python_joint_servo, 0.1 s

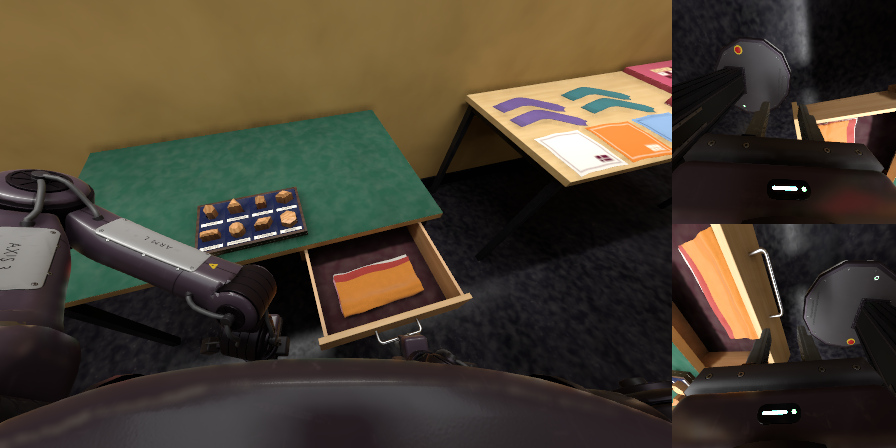R joints -15 66 -67 138 23 -63 -36, 202 -162 844, 30 6 -95, -95 -9 -30, 37. L joints 82 36 -122 140 -69 -32 99, 200 139 895, 0 0 -100, 100 -1 0, 40. Torso joints 808. Base. Head 0 54. Camera 125 0 1509, 58 0 -81, 0 -100 0
right.servo_j([-0.254, 1.153, -1.174, 2.406, 0.406, -1.098, -0.631])
right.gripper.move(0.037)
left.servo_j([1.433, 0.629, -2.137, 2.443, -1.212, -0.559, 1.734])
left.gripper.move(0.040)
torso.move(0.808)
base.move(0.000, 0.000, 0.000)
head.move(0.001, 0.951)

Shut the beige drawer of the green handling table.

right.servo_j([-0.234, 1.172, -1.316, 2.347, 0.670, -0.922, -0.826])
right.gripper.move(0.034)
left.servo_j([1.433, 0.629, -2.138, 2.443, -1.213, -0.561, 1.735])
head.move(-0.001, 0.950)
